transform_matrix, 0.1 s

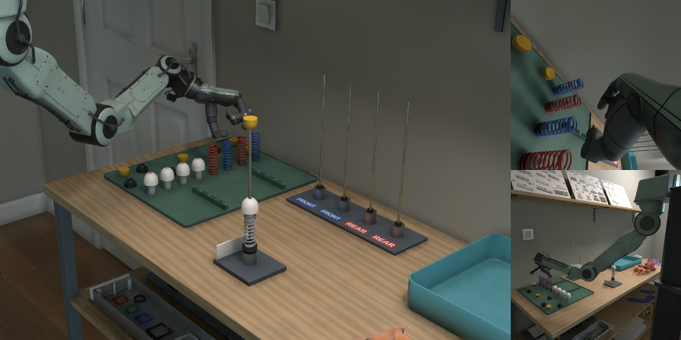R 764 234 118, 15 -54 -83, 98 -5 21, 26, tips 22 25 129, 22 87 131, 8 53 89, -13 48 79. Base. Camera -289 -1628 947, 47 79 -40, 86 -51 1
matrix: 0.150 0.978 0.147 0.764 0.839 -0.047 -0.543 0.234 -0.524 0.205 -0.827 0.118; gripper: 0.026; thumb: 0.022 0.025 0.129; index: 0.022 0.087 0.131; middle: 0.008 0.053 0.089; ring: -0.013 0.048 0.079
base: 0.000 0.000 0.000

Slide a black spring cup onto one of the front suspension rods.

matrix: 0.187 0.972 0.140 0.759 0.904 -0.114 -0.411 0.263 -0.384 0.204 -0.901 0.108; index: 0.022 0.088 0.130; middle: 0.007 0.053 0.089
